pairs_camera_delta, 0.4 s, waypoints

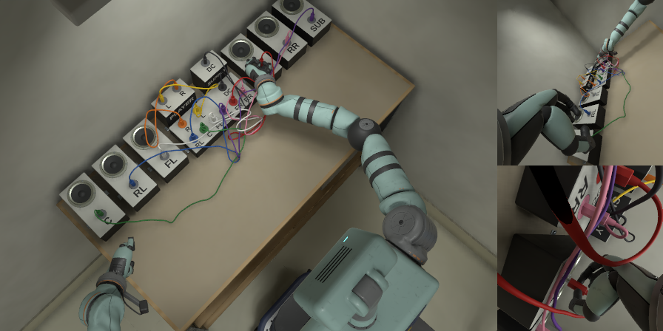R 42 -338 1537, 37 -68 63, -92 -38 13, 4, tips 12 27 90, 16 49 92, 5 38 53. L -287 223 1184, 2 8 100, -4 100 -8, 12, tips 14 -22 90, 14 -57 91, 5 -37 62. Base. Camera 1421, 0 -34 -94

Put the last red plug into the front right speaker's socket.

R: position x=+2 y=-6 z=-11 rotation rx=+0.0 ry=+0.1 rz=+0.0 grip=+6 thumb thumb_x=+0 thumb_y=-4 thumb_z=+0 index index_x=+0 index_y=+4 index_z=+0 middle middle_x=+0 middle_y=+0 middle_z=+0 | L: position x=+0 y=+0 z=+0 grip=-1 thumb thumb_x=+0 thumb_y=+0 thumb_z=+0 index index_x=+0 index_y=+0 index_z=+0 middle middle_x=+0 middle_y=+0 middle_z=+0
